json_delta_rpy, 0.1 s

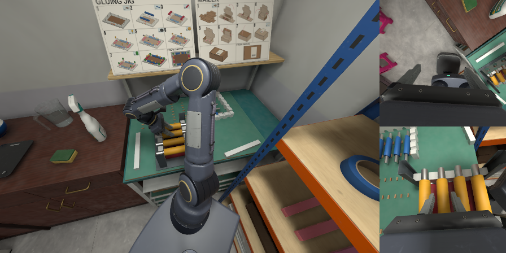R 321 -371 119, -42 -42 -81, -70 71 0, 41. L 458 146 391, 0 0 -100, 0 -100 0, 110. Base. Head -58 49. Camera 14 -67 638, 35 -56 -75, -85 -53 0

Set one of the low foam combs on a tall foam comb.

{"right": {"position": {"x": -5.9, "y": -9.8, "z": 4.0}, "rotation": {"roll": 1.0, "pitch": -0.2, "yaw": 1.9}, "grip": 0.34}}
